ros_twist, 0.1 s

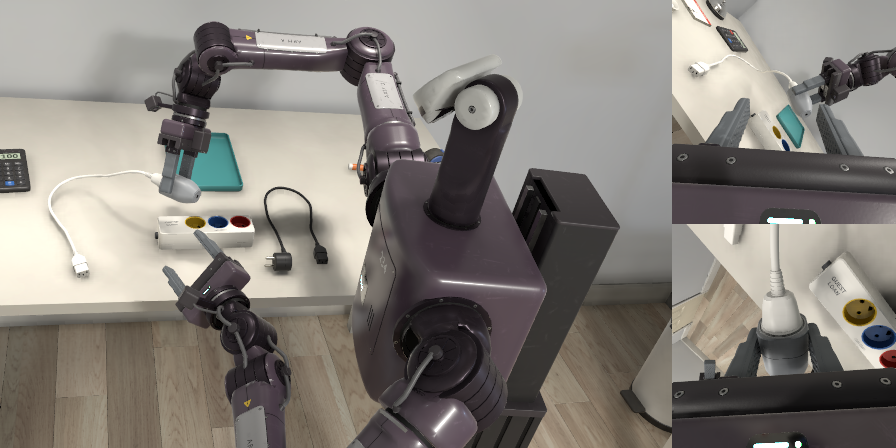R 441 -392 148, 11 48 -87, -46 -75 -47, 45. L 405 -169 164, 50 -87 0, -56 -32 76, 69. Camera 394 827 957, -18 -81 -57, -98 9 19

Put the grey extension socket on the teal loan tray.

right_twist: {linear: {x: -0.037, y: -0.224, z: -0.030}, angular: {x: -0.36, y: 0.18, z: 0.97}}
right_gripper: {position: 0.035}
left_twist: {linear: {x: -0.037, y: 0.058, z: -0.004}, angular: {x: 0.00, y: 0.00, z: 0.00}}
left_gripper: {position: 0.069}
